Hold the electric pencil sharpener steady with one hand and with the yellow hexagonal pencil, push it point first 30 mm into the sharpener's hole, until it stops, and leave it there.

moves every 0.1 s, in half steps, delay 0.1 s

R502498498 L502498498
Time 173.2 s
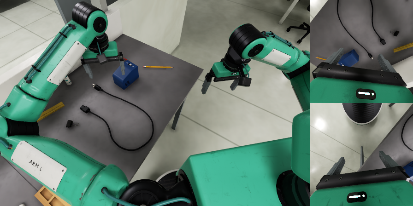C556 R566623347500600500401500483110e648607365 L458617360501600500402501482110e409602291

B501500504
B502500515
B504499530
B505498544
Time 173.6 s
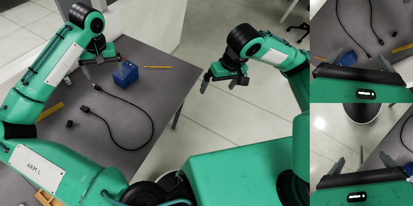C556 R560623348500600500403500477110e642607369 L451617354501600500403500476110e407602285

B507498556
B509498565
B510498572
B510498575
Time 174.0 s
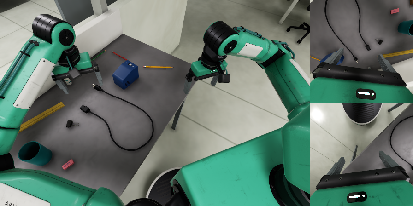C556 R543623349500600500408500461110e618607385 L434617337501600500408501460110e402602259

B510498575
B509498572
B508499565
B507499555
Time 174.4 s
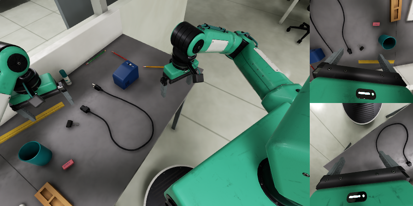C556 R518623346500600500419500442110e587607397 L415617310501600500420501441110e401602229

B506499542
B504499528
B502500513
hold
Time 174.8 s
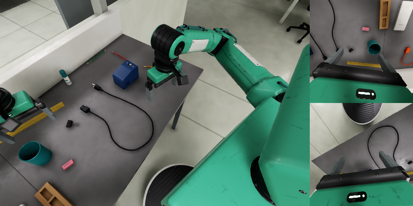C556 R511623344500600500423500436110e573607400 L410617301501600500424501435110e403602217

hold
hold
hold
R501500508502506500500e511496506
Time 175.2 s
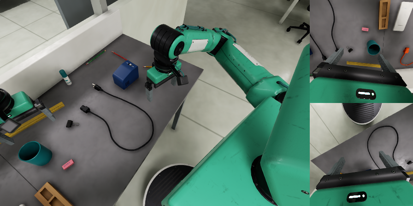C556 R511623344500600500423500436110e572607400 L410617301501600500424501435110e403602217

R501504520502516502494e525484508
R501506536504528503500e546464515
R499508550506538503493e553448514
R499510564508546503500
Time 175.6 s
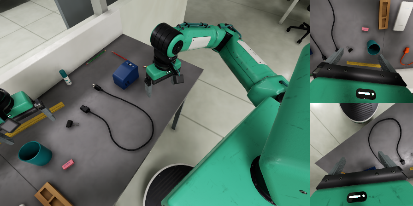C556 R510624353499600504411501455097e580600402 L411617301501600500424501435110e402602217

R497512572507554505494e564426507
R496514578508558503500e566410506
R498510581510558503494e546440501
R499514577510556501500e522484499
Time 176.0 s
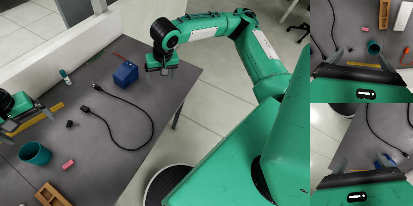C556 R510628369500600510400501495085e591587403 L411617301501600500424501435110e402602217

R497514576510556501493
R497514576510558499500
R499514577508558499494
R501518577509556497500
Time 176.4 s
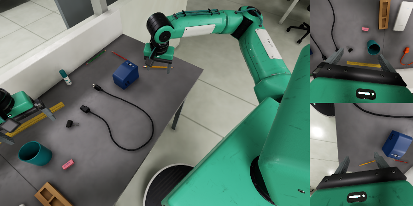C556 R509631385506599514407501536072e594587403 L410617301501600500424501435110e402602217

R501522575509556497493
R499528575510558498500
R499532575509558495494
R501536573507556493500e480508499
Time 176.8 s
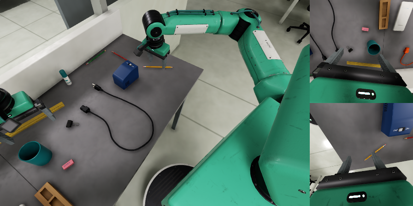C556 R509637399515598516426500567059e592590403 L411617301501600500424501435110e402602217

R499540573507556493494
R499544573507556493500
R500550571505556493494
R500552567505554493500
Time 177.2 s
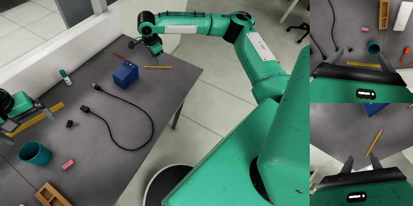C556 R508646415526596511459501591047e587593403 L410617301501600500424501435110e402602217

R501554563503552492496
R500548555503544494500
R500540542503534496500
R500528528502524498500
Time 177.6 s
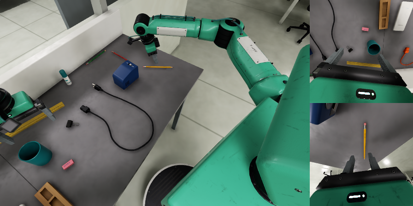C556 R508657427533594502491500600043e580599402 L410617301501600500424501435110e402602217

R501518518502516498500e481508495
R501508508e482500497
R502502502500502500500
hold
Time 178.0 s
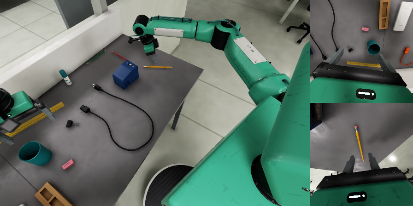C556 R508659429534594500499500600043e578599402 L411617301501600500424501435110e403602217

hold
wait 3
R502496498
hold
hold
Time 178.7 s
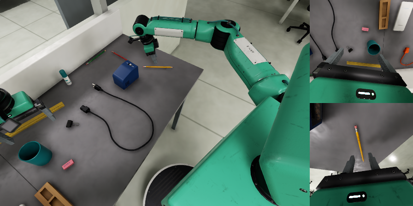C556 R508659429534594500499500600043e578599402 L410617301501600500424501435110e402602217

hold
R509506497500500500497
R516516498500502500494
R527532498
R533540499500500500497
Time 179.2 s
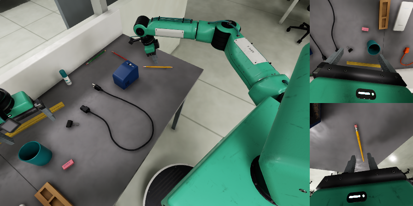C556 R510661429534594500500500600037e581601402 L410617301501600500424501435110e402602217

R535542499500500500500
R529540498
R521532497
R512520498
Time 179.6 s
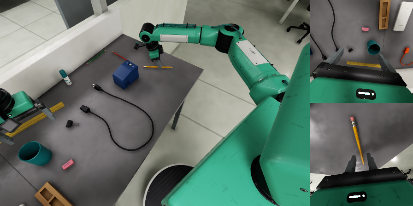C556 R516670429534594500499500600034e586605403 L411617301501600500424501435110e402602217

R506510499
R502504498
hold
R502500498500500500466
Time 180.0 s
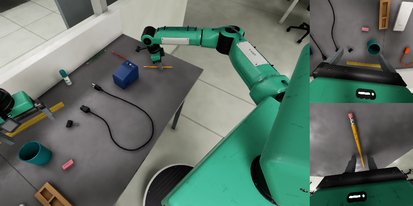C556 R517672429534594500500500600034e586606403 L411617301501600500424501435110e402602217

hold
hold
R502500500
hold
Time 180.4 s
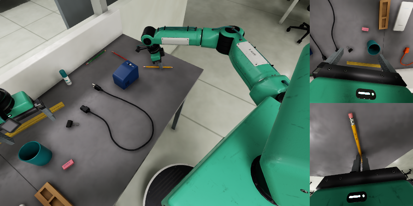C556 R517672429534594500500500600006e586606403 L411617301501600500424501435110e402602217

hold
R502486500500498500500
R502470500500492500500e496482501
R500448502500482500500e498470502
R498436502500470500500e498468502
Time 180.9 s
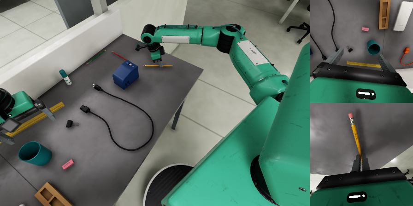C556 R517665429534594503490500600006e587602403 L411617301501600500424501435110e402602217

R491446505500456500500e500472500
R487466508500446500500e496482499
R484480512500442500500e498484500
R484482512500440500500
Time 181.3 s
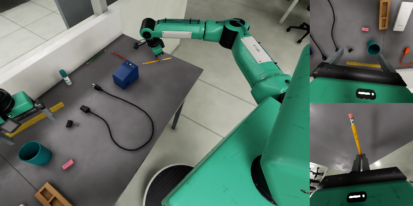C556 R514659431531594514458500591006e587597403 L410617301501600500424501435110e402602217

R484484510502440500500
R484484510502440500500
R482482510500440500500
R482484510500440500500e506490501
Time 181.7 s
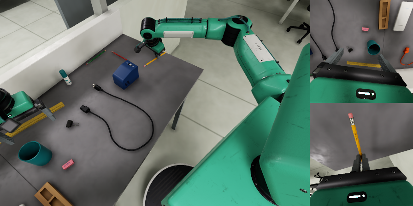C556 R510655434521594528420500560006e589595403 L411617301501600500424501435110e402602217

R481484507500442502500e508488501
R481484507500442502500e514486500
R483484508500440500500
R483484508500440500500
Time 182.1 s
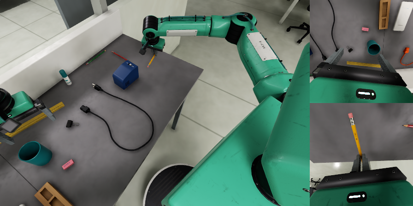C556 R506653435509594533403500526006e593592404 L411617301501600500424501435110e402602217

R481482505500440500500
R481484505500440500500 L504498501
R481484505500440500500 L509502509498494500500e499490510
R481484503500440500500 L515506520498486498500e498478516
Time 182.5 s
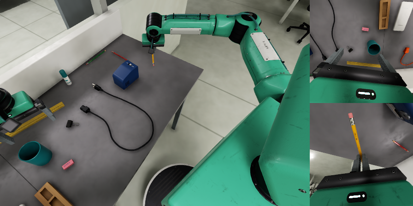C556 R501650437494594534402500483006e596592404 L411617302501600500425500434110e402601218

R481486503500440502500e508496501 L527512538497478495500e495468534
R481488503500440502500e504492501 L534516556495468495500e499466550
R481486503502440502500e506500501 L544520571493460493500e501458563
R484492502502440500500e502512500 L549526580493454491500e503466573
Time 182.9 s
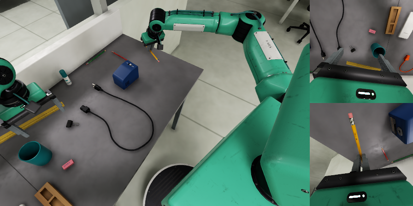C556 R496647437478594527421500438006e599591404 L419622315506600496444500417110e402594227

R484490502500440500500e498508500 L552524587496452489500e507482586
R484492502500440500500 L554526587496450489500
R484492500500440500500 L552526587498450490500
R484492500500440500500 L552526587499450490500
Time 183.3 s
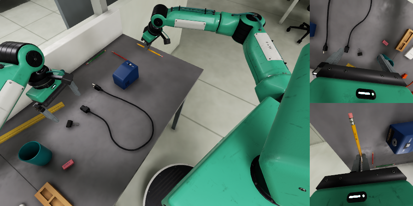C556 R493646438469594515455500411006e599593404 L429627334515599496478500403110e404592244

R484492500500440500500 L554526589500450488500
R484494498502440500500 L554526589500450488500
R484496498502440500500e470508500 L551526591502452488500e526514571
R486496498500440500500e464504499 L551524591504452488500
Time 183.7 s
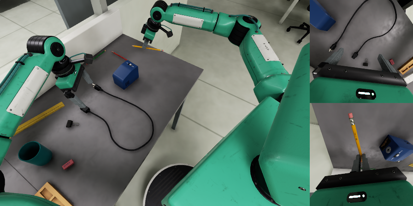C556 R490645438466594503492500400006e596595404 L439632351523597502509500400110e409595259

R486494498500440500500 L551524591506450489500e529530565
R486494498500440500500 L549526590506450489500
R486494498502440500500 L549526592506450489500
R488496498502442500500 L549526592508450489500
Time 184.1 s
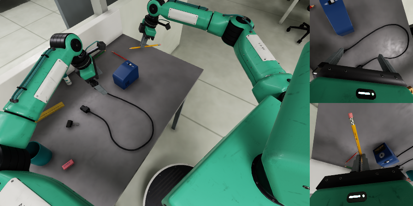C556 R486645439468594487540500408006e588596403 L451639373529595515548499412110e415601273

R488496498500442500500 L548524588510452489500
R488494498500444500500 L543520581509456491500
R490496497502452500500 L534516570509462493500
R494496497502462500500 L528514555507470495500e526510532
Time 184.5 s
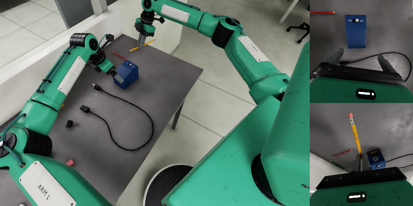C556 R484644439475594476570500429006e577597402 L459644389528592528572499430110e422605283

R496496497500474500500 L519508537507478497500e519504525
R496494497500482500500 L513504524504484499500e513500518
L506502511e509504509
L502500502502498500500
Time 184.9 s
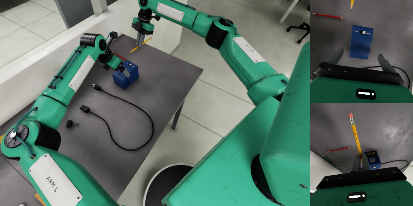C556 R483644439478594473578500437006e572597400 L461645394526591532578500437110e425605286

hold
hold
hold
R501498496500498500500
L499496496
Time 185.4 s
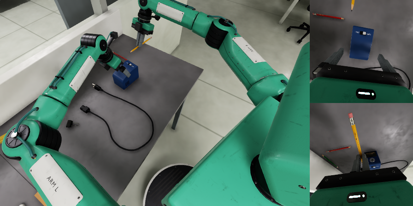C556 R484644439478594473578500437006e572597400 L461645394526591533578500437110e425605286

L499496494
hold
hold
hold
R505500495 L502510500
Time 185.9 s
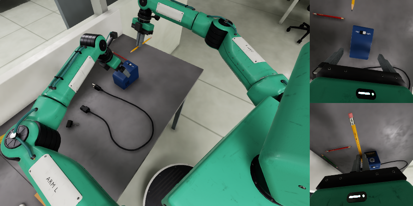C556 R483644439478594473578500438006e572597400 L461645394526591533578500437110e424605286

R509500491 L505526505
R516502486 L508548511
R519502483e521500505 L512562516
R523504479 L514568516502498498500
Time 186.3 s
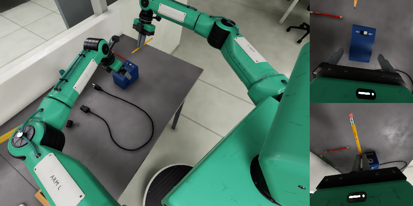C556 R487645437478594473578500438006e577598402 L463656397526591533578500437110e427610288

R524502477500502498500 L512560516
R524502477 L507546509
R517502480 L505530505500500500487
R512502486 L504516503
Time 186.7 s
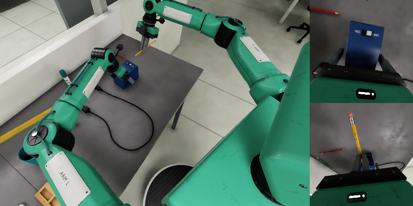C556 R491646433479594473578500437006e584598403 L464665399527590533578500438102e430616290

R508500489 L502506500
hold
hold
hold
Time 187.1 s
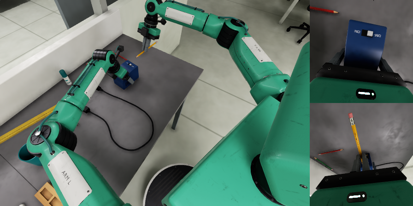C556 R492646432479594473578499437006e586599403 L465666400527590533578500438097e430616290

R501498496502500500500 L500498498500500500460
L500498498500500500460
L501498496500500500460
L501498496500500500490
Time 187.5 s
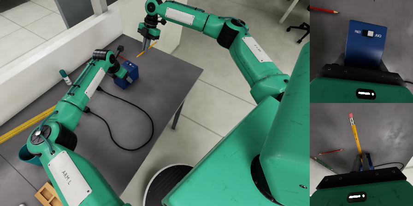C556 R492646432479594474578500437006e586599403 L465666400527590533578500438076e430616290

L501498496500500500490
L501498496500500500490
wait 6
R499496496
hold
hold
hold
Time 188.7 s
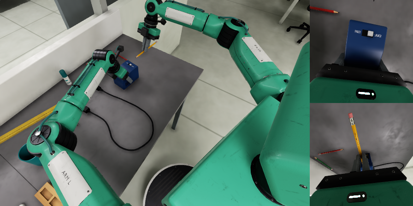C556 R492646432479594474578500437006e586598403 L465666400527590533578500438076e430616290

R499512494
R497528491
R494542487
R490546482
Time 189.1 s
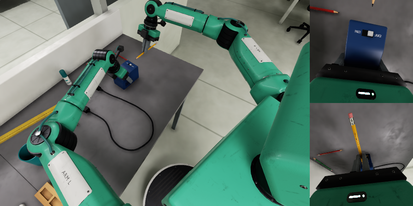C556 R491651431479594474578500437006e586601403 L465666400527590533578500438076e430616290

R487534478e486512498
R483512475 Le503496505
R483498475
R483498475
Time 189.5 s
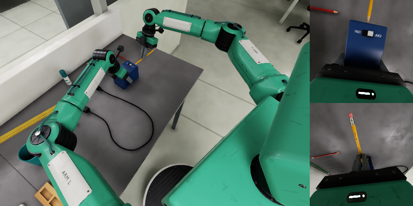C556 R488656427479594474578500437006e584602403 L465666400527590533578500438076e430615290

R485498478
R483496477
R487496480
R489498482
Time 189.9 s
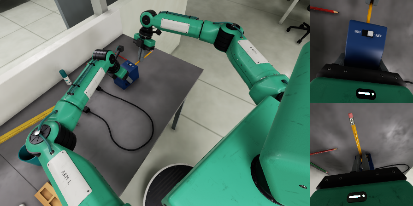C556 R485656423479594474578500437006e583603403 L465666400527590533578500438076e430615290

R492498485
R492498487500498500500
hold
hold
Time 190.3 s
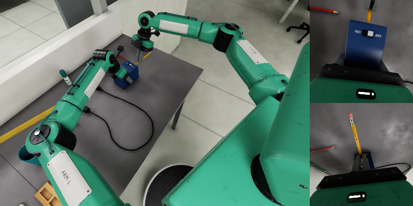C556 R484656422479594474578500437006e582603402 L465666400527590533578500438076e430616290

hold
R495496491500500502532
hold
hold
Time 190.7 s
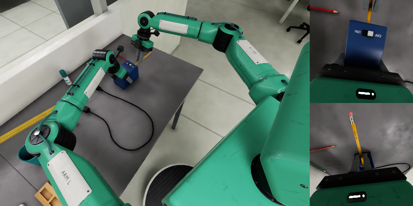C556 R483656421479594474578501437034e582603402 L465666400527591533578500438076e430615290

hold
R504494501 L500498498502500500534
R506486503
R509474505 L499492496500500500500
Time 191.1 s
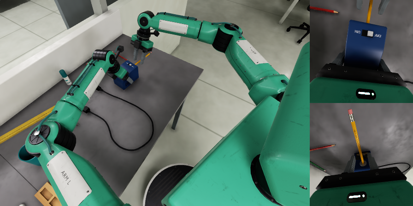C556 R484655422479594474578500437038e582603402 L465666400527590534578500438110e430616290

R511460510 L495482491
R514446514 L490464486
R519436519 L487448480
R521432521 L483434475
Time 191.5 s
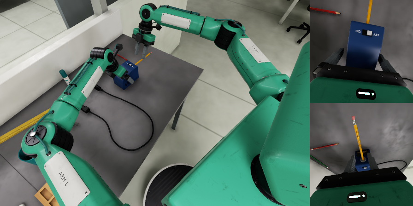C556 R487643426478594474578501437038e584599403 L463658397527590534578500438110e427613288

R519434521e494466499 L480426471e479466481
R515442518 L480426473e480462483
R514452514 L481438475
R511464510 L489454482
